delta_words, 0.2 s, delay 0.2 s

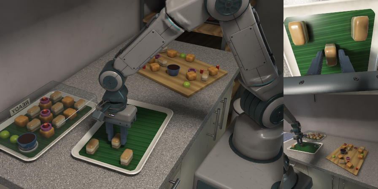R -77 646 769, 0 100 1, -92 0 39, 34. Camera 682, 0 53 85, 100 0 0

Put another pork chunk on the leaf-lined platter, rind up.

R right 18 up 38 away 67 cw 7 open 16
